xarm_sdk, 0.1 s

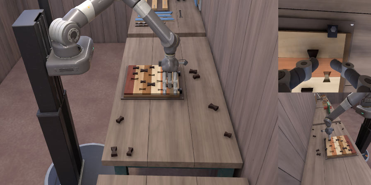R 588 110 68, 0 -8 -100, -9 -99 8, 22, tips 0 -24 176, 30 125 156, 0 21 178, -30 124 158. Base. Camera 419 -1309 1077, -1 80 -60, 100 -2 -4
arm.set_servo_cartesian([587.7, 109.8, 67.8, 175.6, -0.2, -4.9])
arm.set_gripper_position(123)
arm.move_thumb(0.0, -24.1, 175.7)
arm.move_index(30.3, 125.2, 156.4)
arm.move_middle(0.0, 21.2, 177.8)
arm.move_ring(-30.3, 123.9, 157.6)
base.move(0.0, 0.0, 0.0)

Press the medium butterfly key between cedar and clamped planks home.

arm.set_servo_cartesian([588.3, 110.0, 64.7, 175.6, -0.2, -4.9])
arm.set_gripper_position(127)
arm.move_thumb(0.0, -24.4, 175.8)
arm.move_index(30.3, 124.9, 156.8)
arm.move_middle(0.0, 21.6, 177.9)
arm.move_ring(-30.3, 125.5, 155.9)
base.move(-0.1, 0.0, 0.0)
